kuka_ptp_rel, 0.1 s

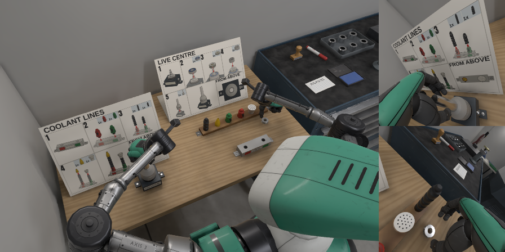R joints 72 45 -70 84 40 -106 109, 563 -344 927, -1 0 -100, 18 -98 -1, 49, tips 15 15 125, 24 78 125, 6 79 125, -10 41 66, -21 39 60. L joints 121 57 -117 117 63 -83 97, 501 250 1018, -1 1 -100, -82 -58 0, 28, tips 15 -25 124, 24 -68 125, 6 -68 125, -10 -41 63, -22 -40 56. Torso joints 280. Base. Camera -101 337 1932, 57 -25 -78, -42 -91 -1

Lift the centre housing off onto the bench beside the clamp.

R: PTP_REL {A1 -0.05, A2 0.01, A3 -0.01, A4 0.01, A5 -0.01, A6 0.04, A7 0.03}
R: GRIP(48.6)
L: PTP_REL {A1 -0.28, A2 3.74, A3 0.45, A4 0.04, A5 2.04, A6 6.71, A7 -13.36}
L: GRIP(27.4)
L: SET_little({little_x -0.2, little_y 0.2, little_z 1.3})
